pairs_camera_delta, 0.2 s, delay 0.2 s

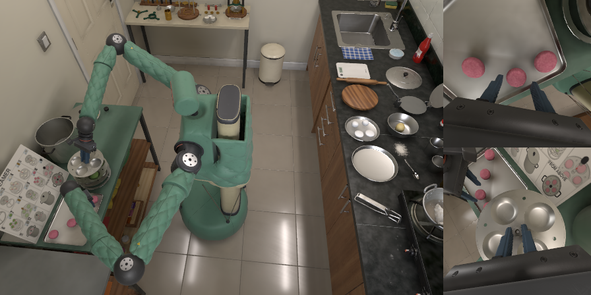R -736 69 1639, -22 87 44, -87 -38 31, 19. L -701 321 1587, 2 60 80, 76 -53 38, 58. Base. Camera 2274, -2 -60 -80

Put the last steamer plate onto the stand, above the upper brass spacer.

R: position x=+2 y=+0 z=+1 rotation rx=-0.2 ry=-0.1 rz=+0.1 grip=-18 | L: position x=+0 y=+0 z=+0 | base forward=+0 left=+0 turn_left=+0.0
